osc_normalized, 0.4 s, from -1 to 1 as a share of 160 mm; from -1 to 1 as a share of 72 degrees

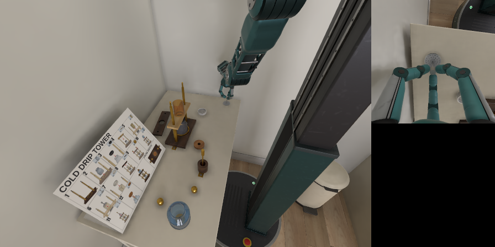R 217 -455 780, 0 0 -100, 36 93 0, 13, tips 0 -17 151, 13 7 150, -12 7 150. Base. Camera 94 513 1474, 30 -65 -70, -93 -36 -7

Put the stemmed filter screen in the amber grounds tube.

[0.000, 0.000, 0.000, 0.000, 0.000, 0.000, 0.88, 0.000, 0.038, 0.002, -0.030, -0.013, 0.000, 0.031, -0.013, 0.000, 0.000, 0.000, 0.000]
